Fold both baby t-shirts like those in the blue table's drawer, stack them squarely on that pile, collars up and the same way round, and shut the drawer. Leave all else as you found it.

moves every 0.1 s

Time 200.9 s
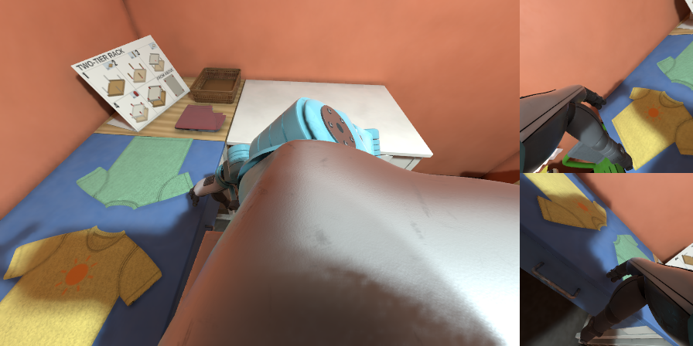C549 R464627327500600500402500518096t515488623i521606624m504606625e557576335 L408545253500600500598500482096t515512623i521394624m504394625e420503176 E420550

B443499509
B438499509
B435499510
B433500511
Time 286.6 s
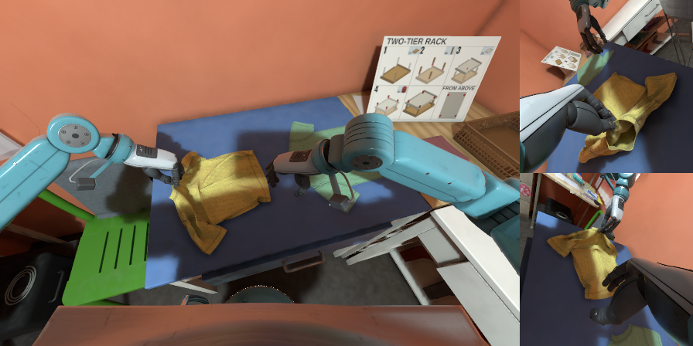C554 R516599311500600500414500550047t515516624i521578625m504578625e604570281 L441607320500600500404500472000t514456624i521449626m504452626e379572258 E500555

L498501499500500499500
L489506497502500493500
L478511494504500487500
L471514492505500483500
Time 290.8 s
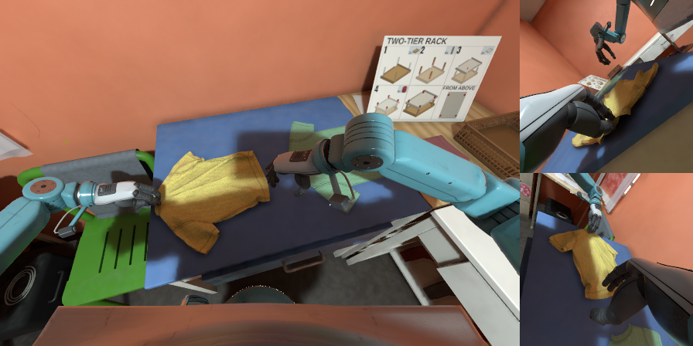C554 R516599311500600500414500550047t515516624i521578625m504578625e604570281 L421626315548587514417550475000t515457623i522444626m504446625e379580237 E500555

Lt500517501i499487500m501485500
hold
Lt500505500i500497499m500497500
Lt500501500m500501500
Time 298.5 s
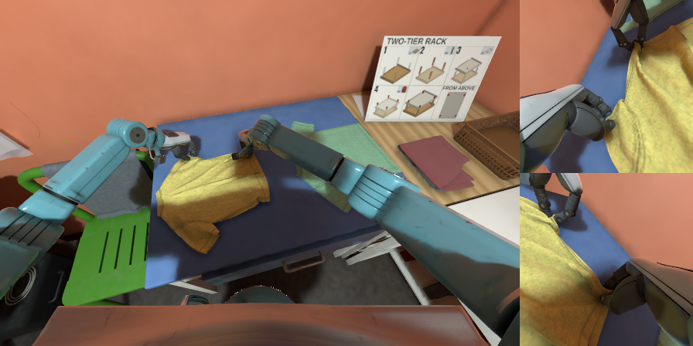C554 R489628362499600502461498592000t513544621i520554625m504555624e557577294 L436629360501600501445501416000t517455621i523442624m504446623e395580274 E500555

Rt506525487 Li496520492
Rm501490495 Lt502476487m500506497
Rt507526487i499478489 Li498521491
hold
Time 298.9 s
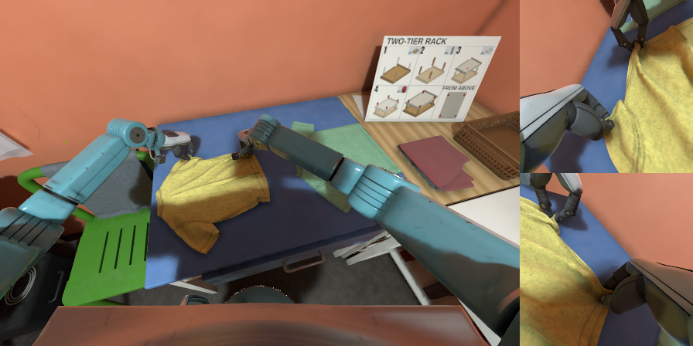C554 R489628362499600502461498592000t513544621i520554625m503555624e557577294 L436629360501600501445501417000t516454621i516441625m503446623e395580274 E500555

Lm501506497
Rm501489495
hold
L500500500i503522490
R500495502t506527486 L499495501
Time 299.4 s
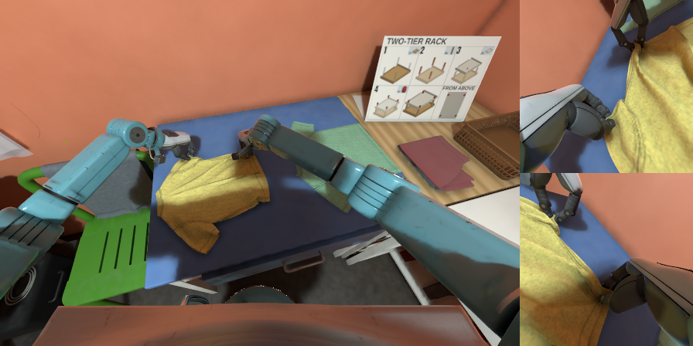C554 R489628362499600502461498592000t514544622i522554625m503554624e557577294 L436628360501600500445501417000t519454621i523441625m504448622e395580274 E500555

R499489504i497478489 L497490504501500500500
R498485506 L495485506i494521491m501504499
R499486506i497477489 L495485505501500499500t501478488i492519491
R499490504 L497490503
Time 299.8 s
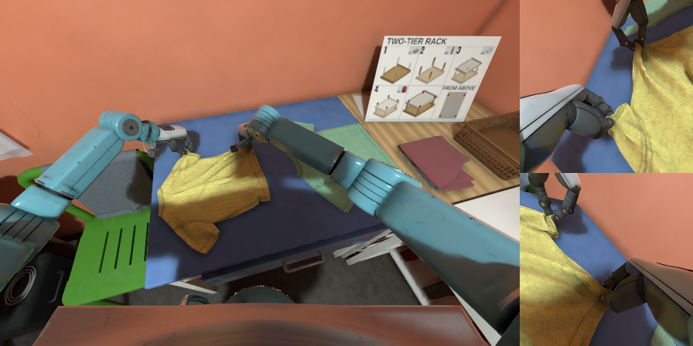C554 R489622365499600502461498592000t514544622i522553625m503553625e556575295 L434623362502600502445502417000t517451620i525442625m504448622e394578275 E500555

Rm502489495 Li495521490m500505498
Rt506528485 Lt502478488m500506498
R500500500i497477488 Li496522490
Li499524489
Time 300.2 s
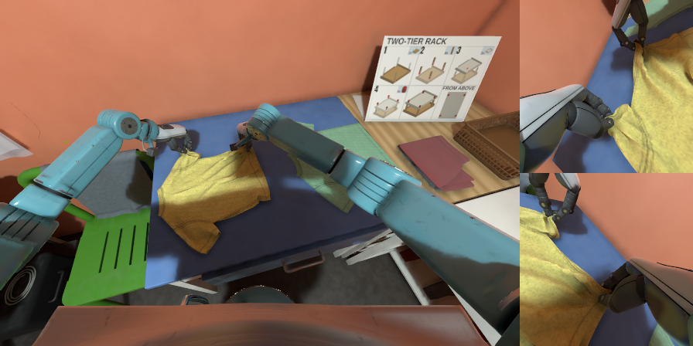C554 R489622365499600502461498592000t514544622i522553625m503553625e556574296 L434623362502600502445503417000t518451621i523441626m503448623e394578275 E500555

hold
Lt501477487m501507496
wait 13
Li496525489
hold
hold
Lt502477487m501507497
hold
R501502502503500501500 L496501501503496499500
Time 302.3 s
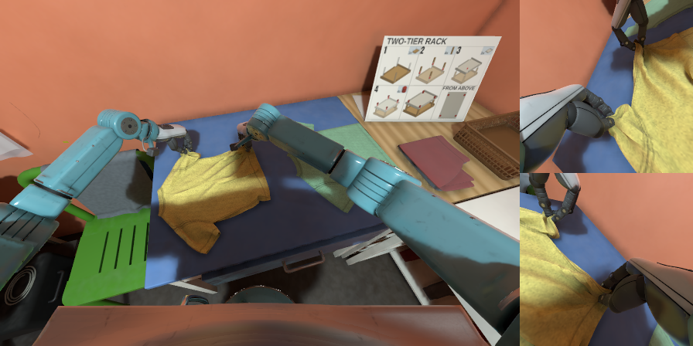C554 R489622365499600502461498592000t514544622i522553625m504553625e556574296 L434623362502600502445503417000t518451621i524441626m504449623e394578275 E500555

R501504505507500503500 L491503504507491497500
R502506507510500504500 L488505505510488496500
R502506508511500504500 L488505506510488495500m501507496
R502506507511500504500 L488506506510488495500
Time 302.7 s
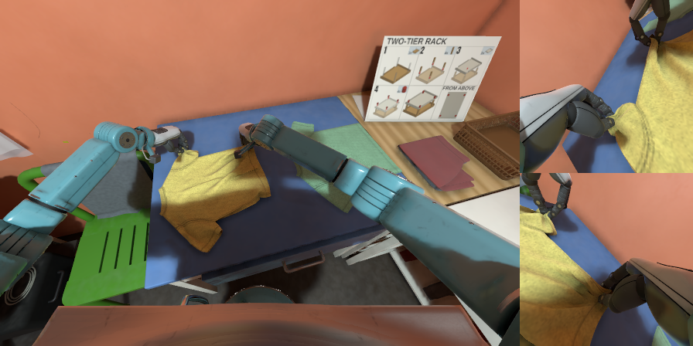C554 R489624368494599516462483591000t514544622i522553625m504553625e559578293 L429624365507599516460517410000t518451621i524441626m504449623e392581269 E500555

R502506507510501505500m501489494e507508494 L488506506510487496500
R501505505507500504500 L491504504507490497500
Lt502476487
R500501501501500500500 L499501500501499500500
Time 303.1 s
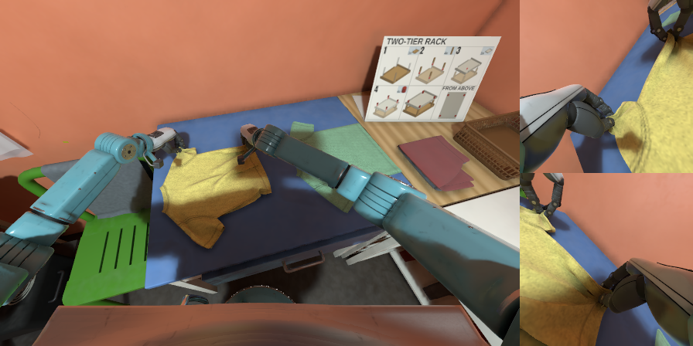C554 R489626370490597524462474589000t514544622i522553625m503553625e561580292 L427626367508597524471525408000t518451621i524441626m504448624e392585264 E500555

hold
hold
hold
R501497500 L502490496500497500500
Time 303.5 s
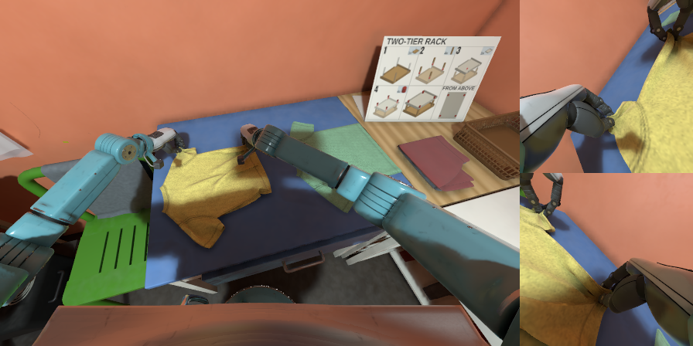C554 R489626370490597524463474589000t514544622i522553625m503553625e561580292 L427626366508597525471526408000t518451621i524441626m504448624e392585264 E500555

R501494501 L504480492500493500500
R501492501 L505475490500492500500
R501493500 L506476489500491500500e496500495
R502494498502500501500 L507479483502491500500e497504489
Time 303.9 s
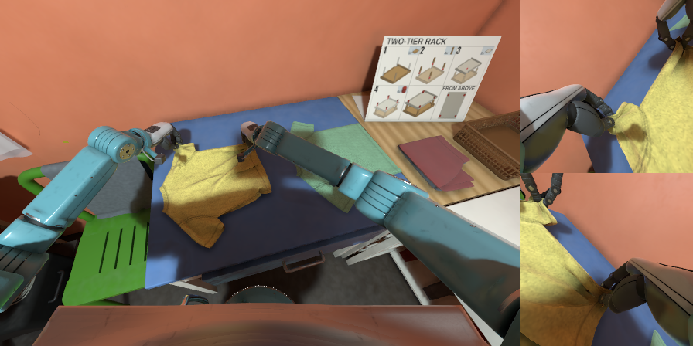C554 R490623370490597524463474589000t514544622i522553625m503553625e562579292 L429615362505596526483526405000t518451621i524441626m504448624e391585262 E500555

R503495496505500502500 L510483477504491500500e499509482
R503496494506500503500 L511484473506491499500
R503497493506500503500 L512485473506490499500
R503498493506500502500 L513491471506490500500
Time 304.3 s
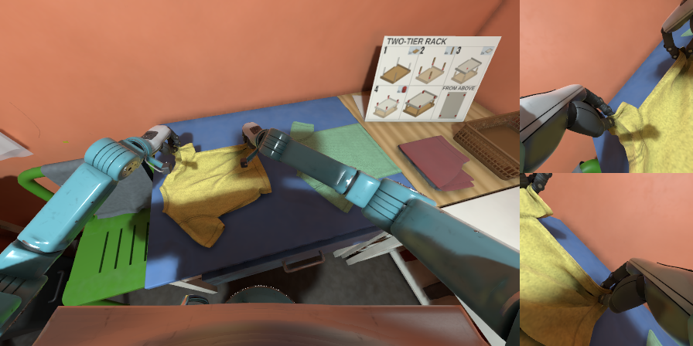C554 R491621368486594532464465586000t514544622i522553625m503553625e566583290 L433609351502594534496534406000t518451621i524441626m504448624e392590253 E500555

R503500492506500502500 L514497469507490500500
R503500492507500503500 L514500467507490500500
R503501491507500503500 L514501467507491501500
R503502492506500503500 L514506469507492501500
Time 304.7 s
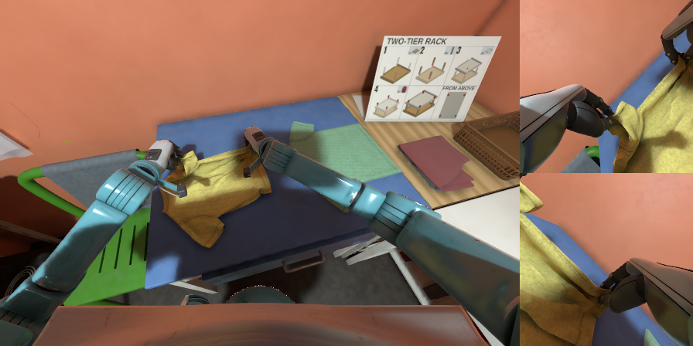C554 R492621365483590541465456583000t514544622i522553625m503553625e569587285 L438609338496590544508544411000t518451621i524441626m504448624e398597241 E500555

R504504493506500503500 L513511471507492501500
R503504493507500503500 L512514472507492501500
R503504493507501503500 L512515473507493502500e521509465
R502504494506500502500 L509516479506494502500
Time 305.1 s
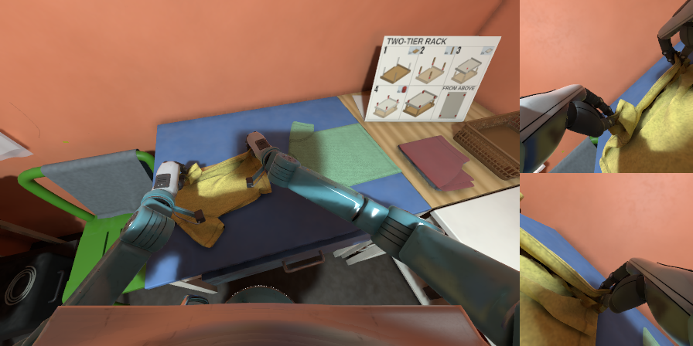C554 R493622362480585549468447578000t514544622i522553625m503553625e571592279 L443614327490585552517553417000t517451621i524440626m504448624e407603227 E500555

R502505496504500501500 L507517485504496501500
R501505497503500501500 L505517489503496501500
R501505497503500502500 L505517490503496501500
R501505498 L504520492
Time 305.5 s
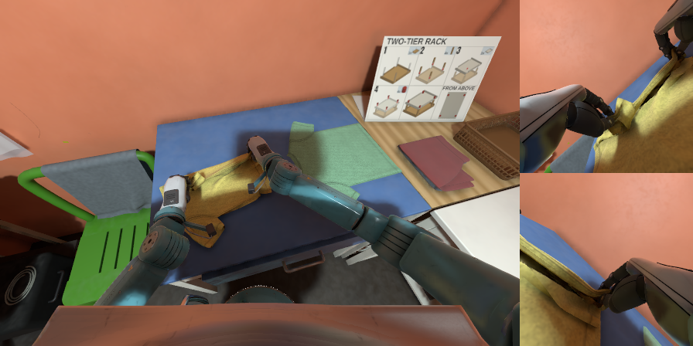C554 R494624361478582552468443576000t514544622i522553625m503553625e572595275 L445621322486582555521557420000t518451621i524440626m504448624e413604218 E500555

R501505499e501501499 L502520495
R500504500 L500514498
L500505499
hold
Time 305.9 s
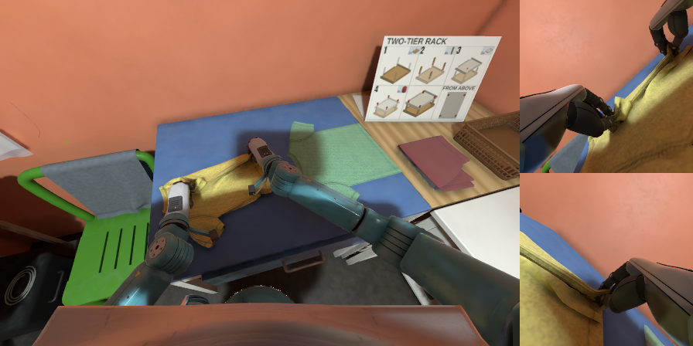C554 R494625361478582553469443576000t514544622i522553625m503553625e572595275 L446626321486582555521557421000t518451621i524440626m504448624e415604215 E500555

hold
hold
R500499500499500499500t505525487i497480490m502491495 L500499501498500500500t501480489i496523490m501506497
R500498501497500498500t503511495i498492496m502499498 L500498501497500499500t500494496i496513494m500499499
R500498501t502493501i499505499m501507500 Lt499512502i499501498m500492501
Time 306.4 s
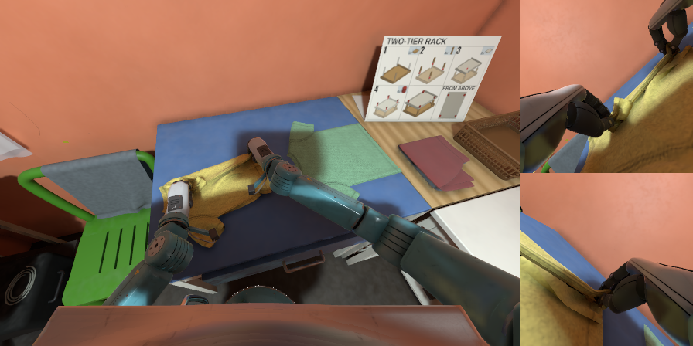C554 R494625361479583551468445577000t513544622i522553625m503553625e572595276 L446625321486583553521555419000t517451621i518439626m504448624e414605216 E500555

R500498500498500499500t502487502i500510500m501510500 L500499499498500499500t498518503i503498499m500489502
R502498495493500497500t502485502i499510500m500509500 L503499493493500498500t497520504m500489502
R504497490487500495500t501490502i500507501m500505501 L505498487486500497500t498512502i501496500
R505497487484500494500t500497500i500502500m500501500 L508498483483500496500t499504501i500499500m500499500e501502508
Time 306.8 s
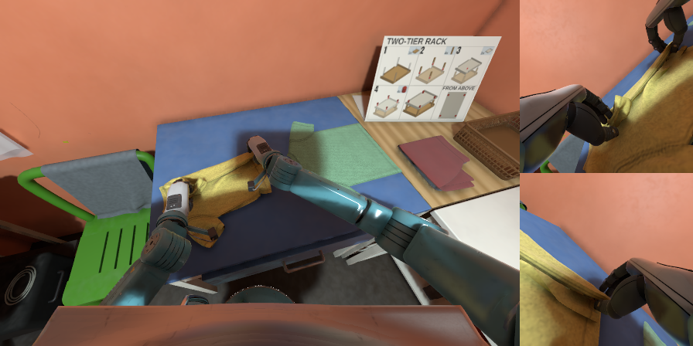C554 R495624359482589543466454582019t515530624i521564625m504564625e574592279 L447625318488589545523546414018t515470624i521437625m504436625e414605217 E500555

R506497487483500493500m500499500 L508498483483500495500
R505496487485500493500i500499500 L507497485484502496500t500498500
R505494487487500494500t500501500 L506495486486503497500
R505493487488500495500t500503500 L506494487488504497500
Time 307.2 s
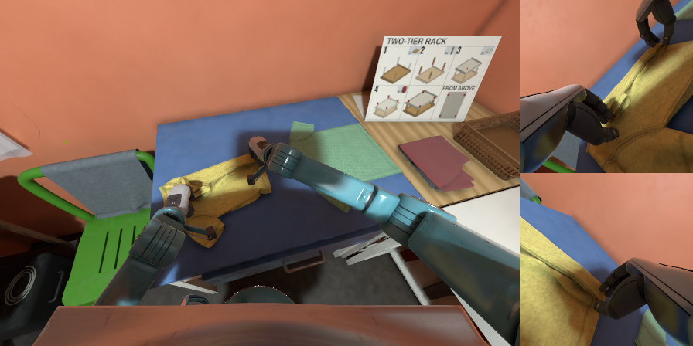C554 R497623353491597523463475589018t515530624i521563625m504563625e575587284 L450624311494597524522524406018t515470625i521437625m504437625e415606221 E500555

R507492488489499496500t500504499i500498499 L504492488489504497500t500502500i500497500m500498500
R513486487491499496500t500501500i500500499m500501500 L494486492490504498500t500507500i500493500m500494500
R518481487493498497500t500495500i500504500m500504500e518487506 L487483498493504499500m500494500
R514486491496498498500t500491501i500507501m500506500 L489488500496503500500
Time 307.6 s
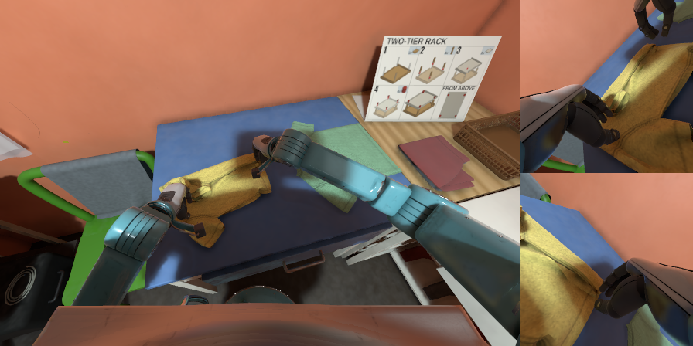C554 R502617347495599510460489591017t515532624i521563625m504564625e579582287 L448619307498599511517511402028t515475625i521431625m504432625e413606225 E500555

Ri500506501
Rm500503500
hold
hold
hold
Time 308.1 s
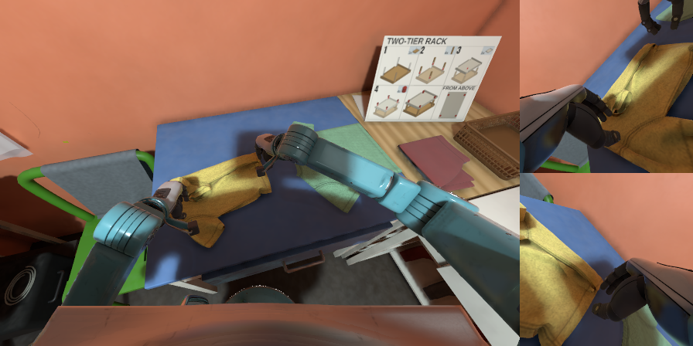C554 R504616346496600509459491591030t515524625i521569626m504569625e581581287 L447618307498600510516510402031t515476625i521430625m504430625e412605226 E500555

B497498504
B490494518
B480488536
B472483551
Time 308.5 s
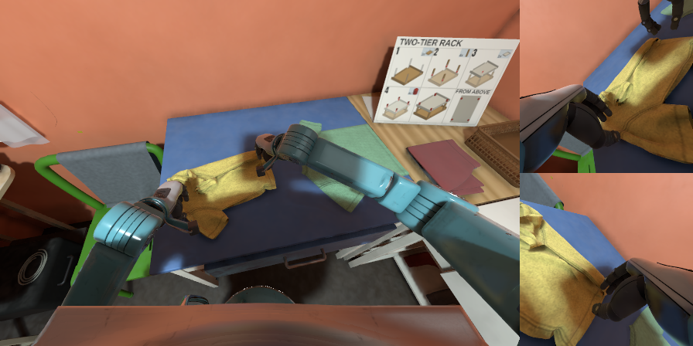C554 R504616346496600508459491591030t515524625i521569626m504569625e582581287 L447618307498600509516510402031t515476625i521430625m504430625e412605230 E500555

B468480558
B468480559
B472483552
R500500500 B480487539
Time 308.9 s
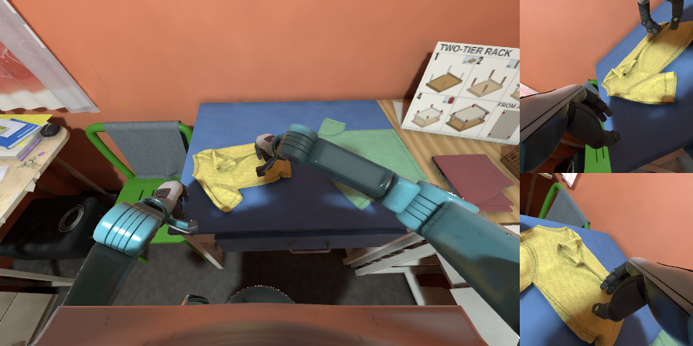C554 R504616346496600509459490591030t515524625i521569626m504569625e581581287 L447618307498600510516510402031t515476625i521430625m504430625e412605229 E500555

B490493521
hold
hold
hold
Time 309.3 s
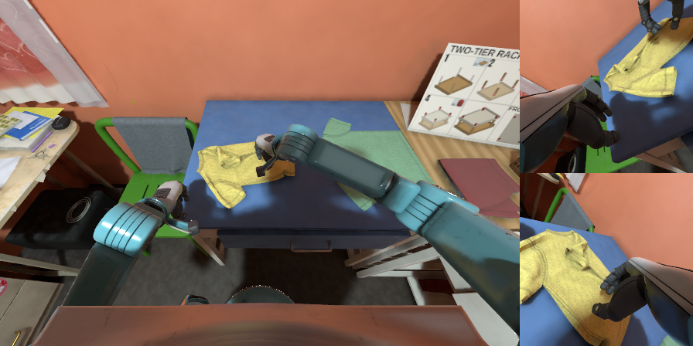C554 R504616345496600509459491591030t515524625i521569626m504569625e581581287 L447618307498600510516510402031t515476625i521430625m504430625e412605226 E500555

hold
hold
hold
R509498500499501500500t500497500i500503500m500503500 L508500518497502500500t501499500i500501500m500501500
R518496500498503499500t500496500i500505500m500504500 L517499535494505500500
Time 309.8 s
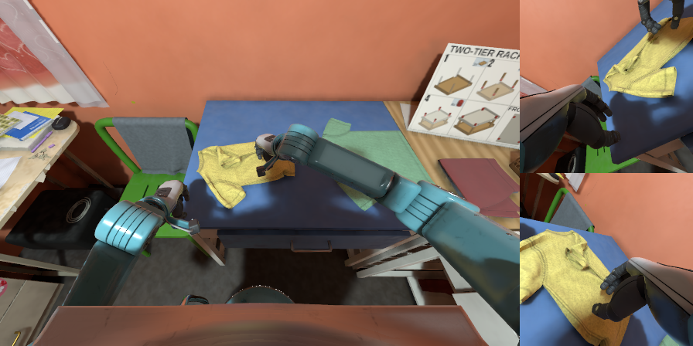C554 R505616346496600508460491591031t515524625i521570626m504570625e582581287 L448618310498600508515509402030t515476625i521430625m504431625e414606230 E500555

R524496501497503499500t500496500i500504500 L522498544492506499500
R523496500498503499500 L521498544492506499500
R523495499498503499500 L520498543493506499500
R522495500497503499500 L521499543493507499500
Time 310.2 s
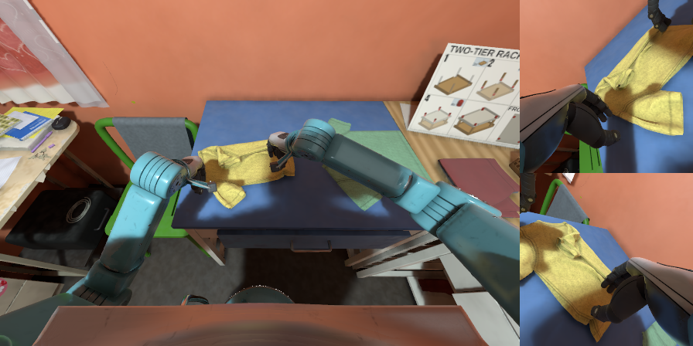C554 R515614345498600505464494593038t515520625i521574626m504573625e588580285 L457617327499600497507497400029t515475625i521431625m504431625e423606253 E500555

R523495501497503499500 L522499544493507499500e512483549
R523495500497503499500 L521499544493506499500e506477550
R523495500498503499500 L520498544493506499500e501471550
R521496500498503499500 L519500540494506499500e499469545
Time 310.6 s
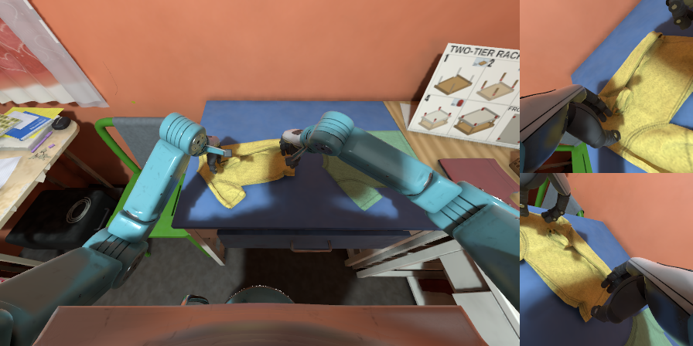C554 R523612345499600502468498595039t515520625i521574626m504573625e594577283 L465617342499599487498487401029t515475625i521431625m504431625e427597274 E500555

R513498500 L511507524e497481524
R505499500 L503516505499501499500
L499520494
L498519492
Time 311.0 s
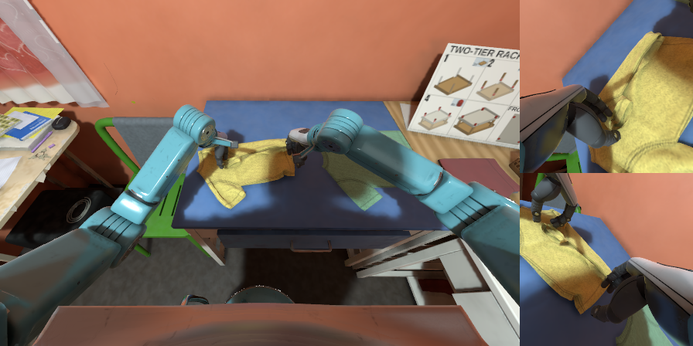C554 R528611345500600500469499595039t515520625i521574626m504573625e596576283 L469622350499598482494482402029t515475625i521431625m504431625e427593279 E500555

L498513490
L497506487
L497501485
L497501485
